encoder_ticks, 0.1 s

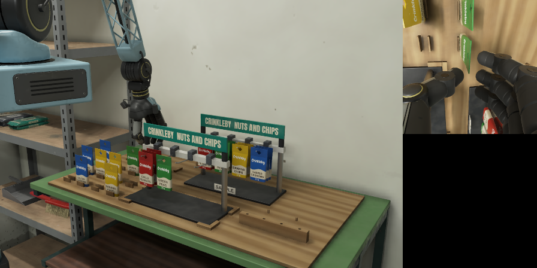R joints -43 58 -8 104 17 8 6, 613 391 168, 18 5 -98, 94 29 19, 18, tips 0 -22 176, 30 19 178, 0 19 178, -30 20 178. Torso joints 873. Camera -186 -925 614, 60 75 -26, 78 -62 0
1556,2707,1956,3236,2245,2141,2112,18,0,-22,176,30,19,178,0,19,178,-30,20,178,873

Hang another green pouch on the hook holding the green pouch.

1561,2715,1957,3218,2243,2169,2111,17,0,-22,176,30,19,178,0,19,178,-30,20,178,873
